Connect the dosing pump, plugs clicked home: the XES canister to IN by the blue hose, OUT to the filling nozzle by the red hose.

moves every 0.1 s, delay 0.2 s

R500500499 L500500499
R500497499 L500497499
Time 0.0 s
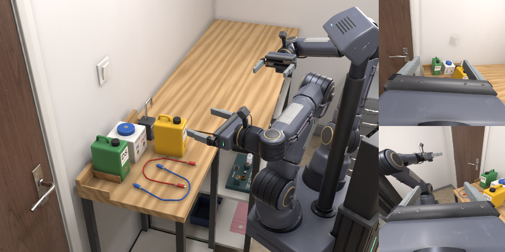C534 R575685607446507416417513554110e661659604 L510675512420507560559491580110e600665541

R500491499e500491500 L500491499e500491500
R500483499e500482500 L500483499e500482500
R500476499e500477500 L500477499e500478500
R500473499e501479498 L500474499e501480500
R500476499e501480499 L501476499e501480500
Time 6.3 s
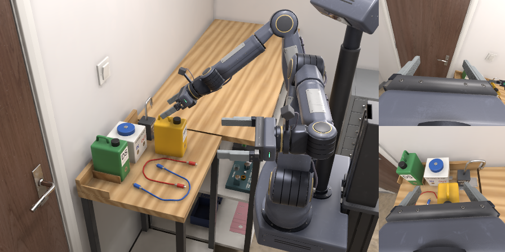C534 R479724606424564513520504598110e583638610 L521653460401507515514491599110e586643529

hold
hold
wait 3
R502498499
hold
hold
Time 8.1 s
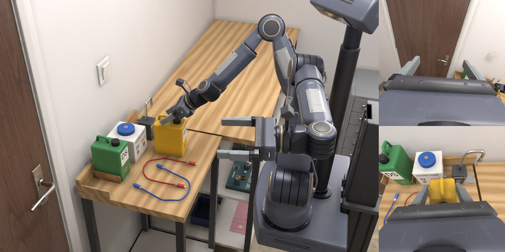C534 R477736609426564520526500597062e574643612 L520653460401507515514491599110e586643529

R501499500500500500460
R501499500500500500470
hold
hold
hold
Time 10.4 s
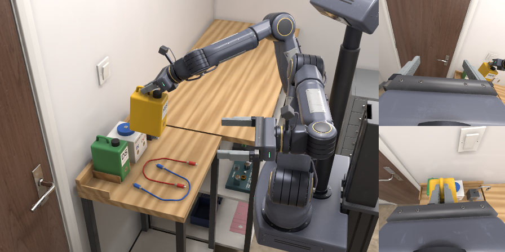C534 R460687578420556522527500596010e576637597 L520653460401507515514491599110e586643529

R471499457
R472506459500501501500
R471512462500501499500
R470517464499501497500
R469523469498501497500
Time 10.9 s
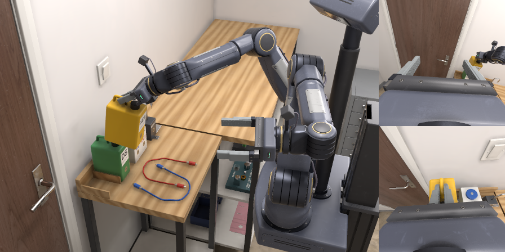C534 R443685554418552525529500596010e558645580 L520653460401507514514491599110e586643529

R468528477498501497500
R472533491499500497500
R476538504499500497500
R481539517499501497500
R486536524499501496500
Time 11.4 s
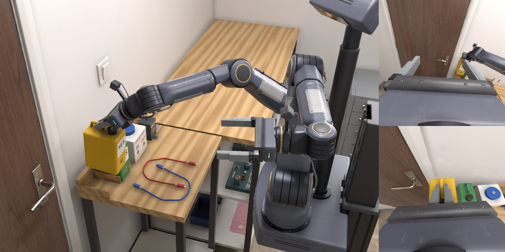C534 R426701539423559524530500595010e539666565 L520653460401507514514491599110e586643529

R491530524499500497500
R494524520499500498500
R497515514
R499508508
R501501503
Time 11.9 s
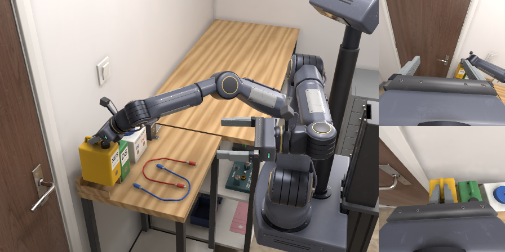C534 R417721549427563524531500595010e532677569 L520653460401507515514491599110e587643529

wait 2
R502496501
hold
R502497501
R503499502
R503501503
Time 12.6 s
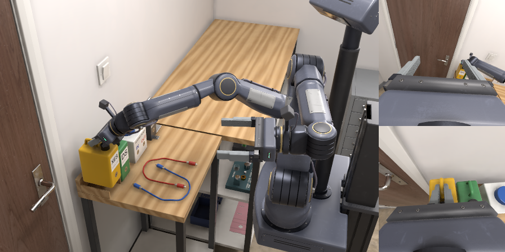C534 R416724551427564524531500595010e531679570 L520653460401507515514491599110e587643529

R502502502500500499500
R502502501
R502502500
R501502500
R501502500
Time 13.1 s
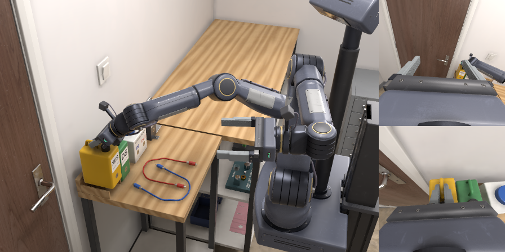C534 R417727552428565524531500595010e530680570 L520653460401507515514491599110e586643529

R502502501
R502502501
R502502500
R501502500
R501502500
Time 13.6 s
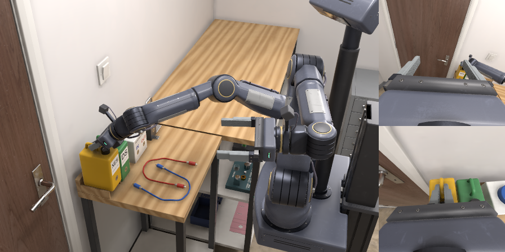C534 R416730552427565524531500595010e530681570 L520653460401507515514491599110e586643529

R501502501
R502502501
R502502501
R502502500
R501502500
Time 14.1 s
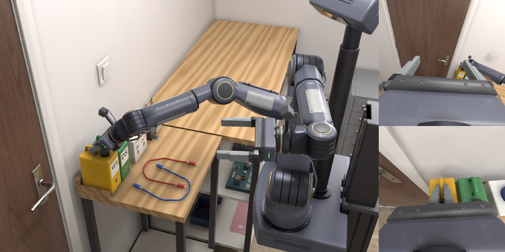C534 R415733552427565524531500595010e529683570 L520653460401507515514491599110e586643529

R501502500
R501502501
R502501501
R502502501
R502503500
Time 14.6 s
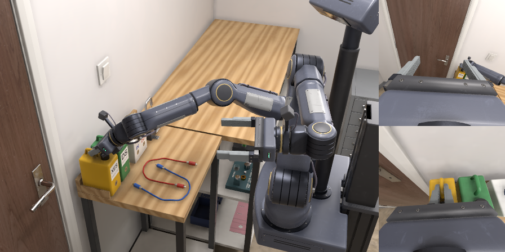C534 R415736552427565524531500595010e528684570 L520653460401507515514491599110e586643529

R501505501
R502497500
R502497500
hold
hold
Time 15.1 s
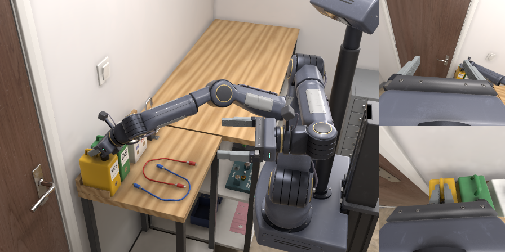C534 R415737553428565524531500595010e528685570 L520653460401507515514491599110e586643529

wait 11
R502499500500500500526
hold
hold
hold
hold
hold
R501500501
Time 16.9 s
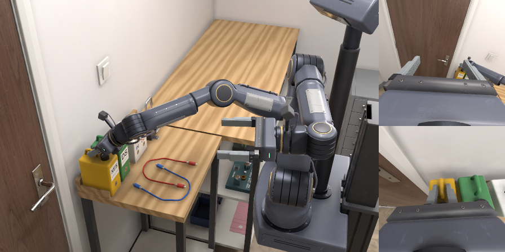C534 R415736552427564524531500595021e528685570 L520653460401507515514491599110e586643529

R501500501
R501498500
R501493500
R502484499
R506473498499502499500
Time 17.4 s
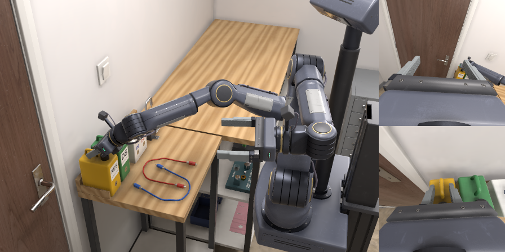C534 R415736552428565524531500595036e528685569 L520653460401507515514491599110e586643529

R515469500499503498500
R530475504499504497500
R542488509499505496494
R548502513498506496500
R546516512498506496500
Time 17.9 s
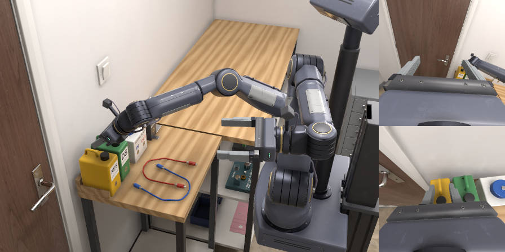C534 R423724553431567526536500593036e532676572 L520653460401507515514491599110e586643529

R543528508498506495500
R537536502498505495500
R530541497498505495500
R524544492498506496500e495507487
R520547490498506496500e491513483
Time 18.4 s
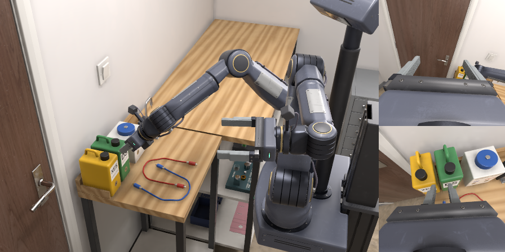C534 R445737556439573530545500589030e541661579 L520653460401507515514491599110e586643529

R517545488498505496500
R513541489498505495500
R509533490497505496500
R506522493498504497500
R504512496499503498500
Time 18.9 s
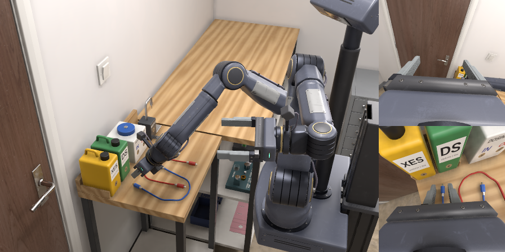C534 R454760551448579533554500584030e536669571 L520653460401507515514491599110e586643529

hold
R501500500
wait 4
R501499501
R501499502
hold
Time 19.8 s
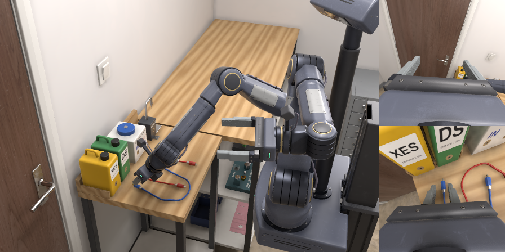C534 R455765549451581534557500582030e534673569 L520653460401507515514491599110e586643529

hold
R501499500
hold
R500505501
R499512503
R498517504
R497517504
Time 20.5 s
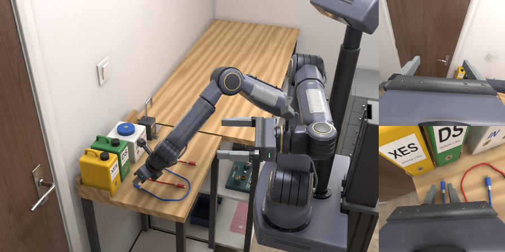C534 R455766550451581534557500582030e533673569 L520653460401507515514491599110e586643529

R497514503
R498509502499499500500
R500504501
hold
hold
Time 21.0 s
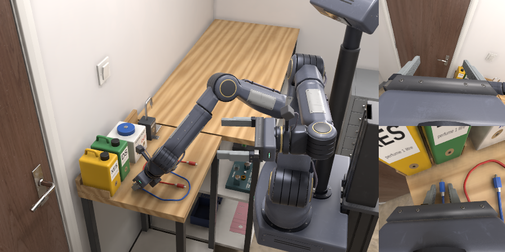C534 R453774551451581533556500583030e531679569 L520653460401507515514491599110e586643529

R501499500500500500470
hold
hold
hold
hold
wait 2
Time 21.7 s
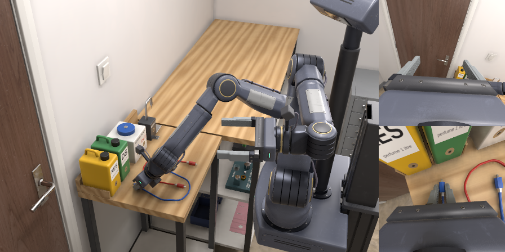C534 R453775551451581533556500583014e531679569 L520653460401507515514491599110e586643529

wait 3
R500489499500496500500
R496480496500492500500
R485480488500487500500
R475485481500484501500
R477492483501486500500
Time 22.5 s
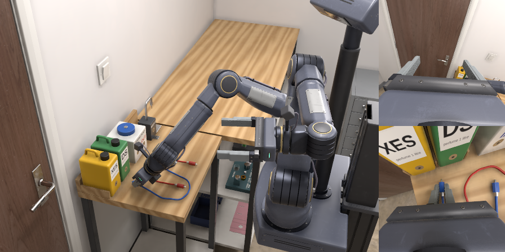C534 R451770550449581529549500587013e532676571 L521653460401507515514491599110e586643529

R484495488500489500500
R493498494500494501500
R498498499500498501500
hold
hold
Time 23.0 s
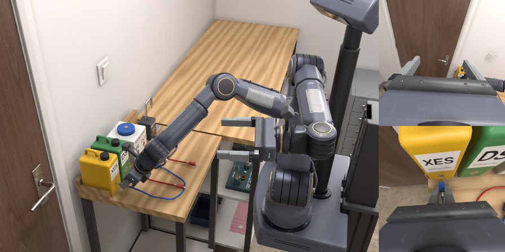C534 R442767543444581519531500595013e530680573 L520653460401507515514491599110e586643529

hold
R500499502
R498499503499500499500
R497499503
R497500502
R497500501
R497499501
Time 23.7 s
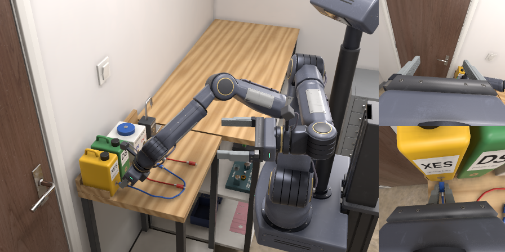C534 R441766544445582518531500595013e529681574 L520653460401507515514491599110e586643529

R497499501
R496499502
R496498503
R495498504
R493498504
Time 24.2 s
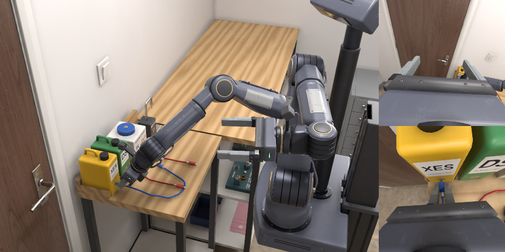C534 R439767544445582518531500595013e529683574 L521653460401507515514491599110e586643529

R492498505
R492498506
R490498506
R489498507501500503500
R487498508
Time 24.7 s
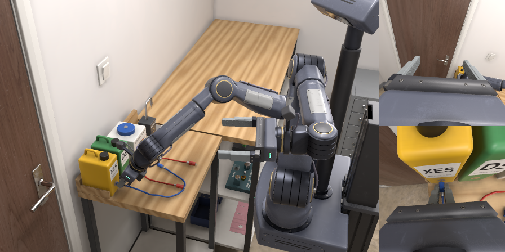C534 R439767545447583517531500595013e528684574 L521653460401507515514491599110e586643529

R486498509
R486498509
R486498509
R484497510
R483497511
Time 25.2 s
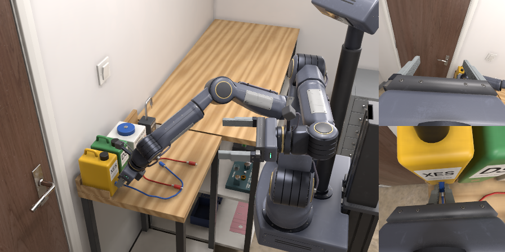C534 R437767545447583517530500595013e528685574 L521653460401507515514491599110e586643529

R499501501500500500500
hold
hold
hold
hold
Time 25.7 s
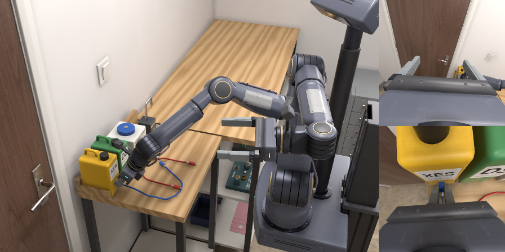C534 R437767545448584517531500595013e528685574 L520653460401507515514491599110e586643529

hold
R500501501
R502501500
hold
hold
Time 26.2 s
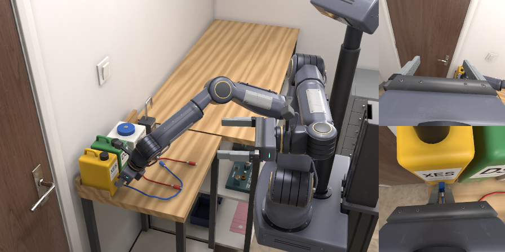C534 R437767545447583517530500595013e528685574 L520653460401507515514491599110e586643529

hold
R502501500500500500517
hold
hold
R502501500500500499500
hold
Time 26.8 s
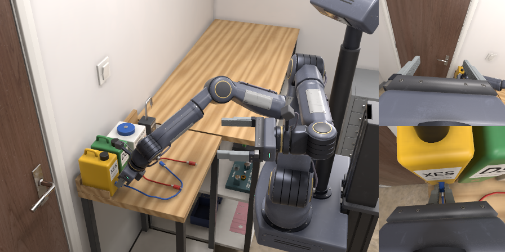C534 R437767545447583517531500595013e528685574 L520653460401507515514491599110e586643529

hold
R503496499
R507492497
R515486497500502500500
R525480499500505500500
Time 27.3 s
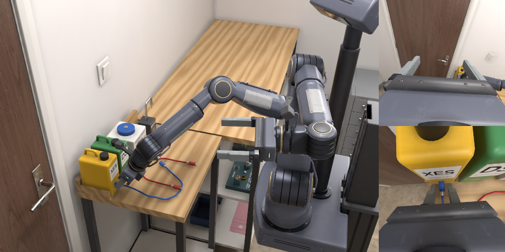C534 R438766545447583517531500595030e528685574 L520653460401507515514491599110e586643529

R533478508500508501500
R539484522500512501500
R541492533500515501500
R538501542501516500500
R533507546501515500500
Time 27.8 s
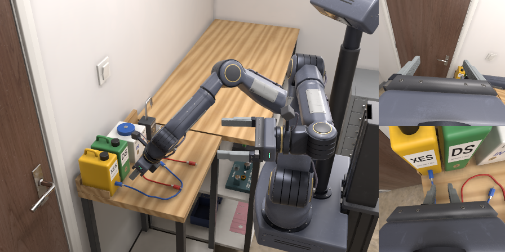C534 R454758550449583525544501590030e535670577 L520653460401507515514491599110e586643529

R530510547501515500500
R530511545501516500500
R527510538501516500500
R521509529501514501500
R515507518501510501500
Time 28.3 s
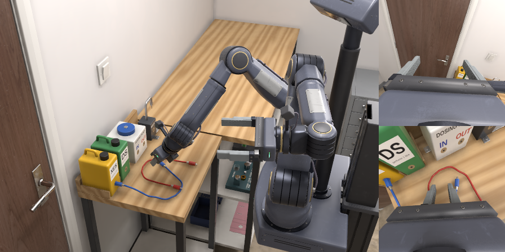C534 R471762573458582539568500573030e541660584 L520653460401507515514491599110e586643529

R509504508500506500500
R504501503
hold
hold
hold
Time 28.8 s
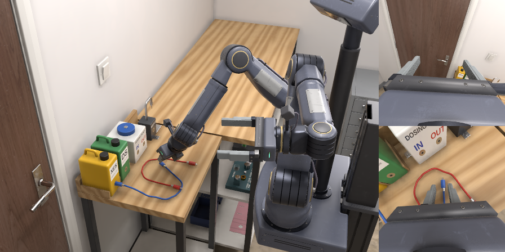C534 R477765580463581545577500564030e542660585 L520653460401507515514491599110e586643529

hold
hold
R501500499
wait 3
R499506503
R498513507
R498518508501501500500
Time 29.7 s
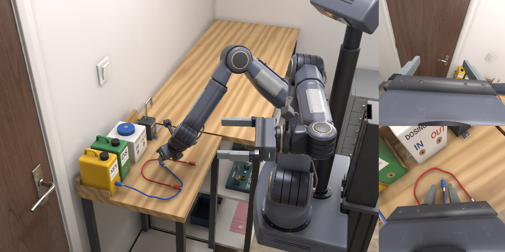C534 R477765580463581545577500564030e542660585 L520653460401507515514491599110e586643529

R497518507
R498515505
R499509503
R500503501
hold
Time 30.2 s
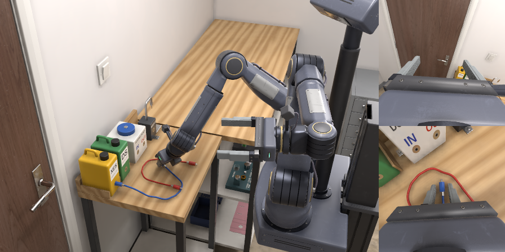C534 R475774584463581546578499563030e538666584 L520653460401507515514491599110e586643529

R501499500
R501499500500500500470
hold
hold
hold
hold
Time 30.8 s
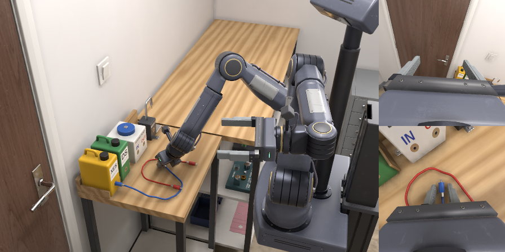C534 R475775584463581546578499563022e537666584 L520653460401507515514491599110e586643529

hold
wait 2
R499494498500496501500
R496488498500491501500
R492479500500487500500
R486475504499483500500
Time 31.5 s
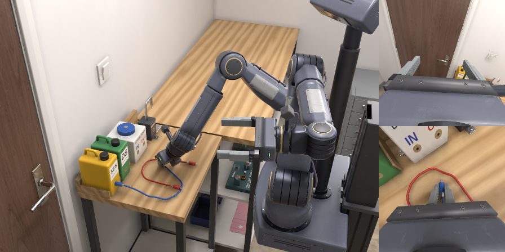C534 R474774584462581545576500565014e538665584 L520653460401507515514491599110e586643529

R479484512499481500500e509492520
R475496518500481501500
R475501515500481501500
R478501509500482500500
R484499504500485500500
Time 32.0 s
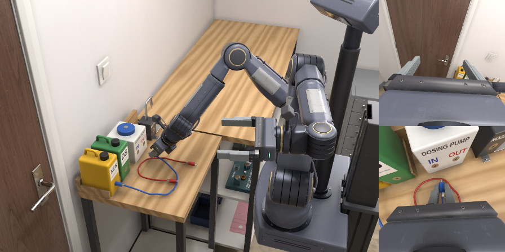C534 R464766589449581529550500587014e542661593 L520653460401507515514491599110e586643529

R491499501500489501500
R496499500499494501500
R500499500
R501499500500500500500
hold
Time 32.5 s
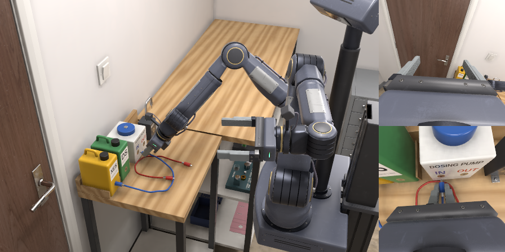C534 R457766591444581517531501595014e542664601 L521653460401507515514491599110e586643529

hold
R499499500501500499500
R497500501
R496500502
R496499502
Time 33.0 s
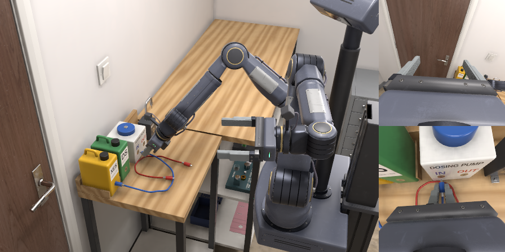C534 R457766591444581518531500595014e542664601 L521653460401507515514491599110e586643529

R496499501
R496499501
R495498502
R494498502
R492498503
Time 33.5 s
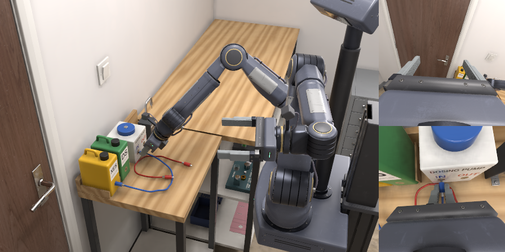C534 R455767591445581518531500595014e541666601 L521653460401507515514491599110e586643529

R491498504
R489498504
R489498505
R487498505
R486498506
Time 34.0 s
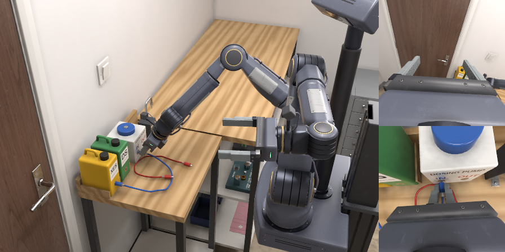C534 R454767592446582518531499595014e541667602 L521653460401507515514491599110e586643529

R484498507
R483498507
R481498508
R483497507
R499501500500500500500
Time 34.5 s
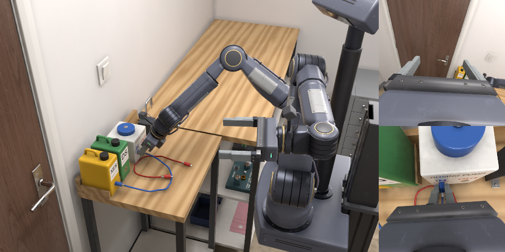C534 R453767592447583518531500595014e540668604 L521653460401507515514491599110e587643529

hold
hold
hold
hold
hold
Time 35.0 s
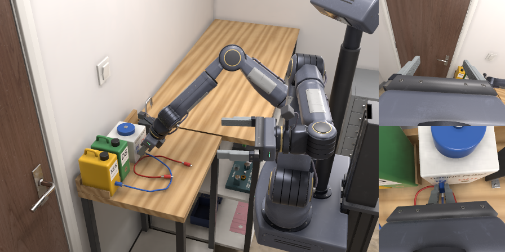C534 R453767592448583518531499595014e540668604 L520653460401507515514491599110e586643529

R500501500
R502501499
hold
hold
hold
R501499500
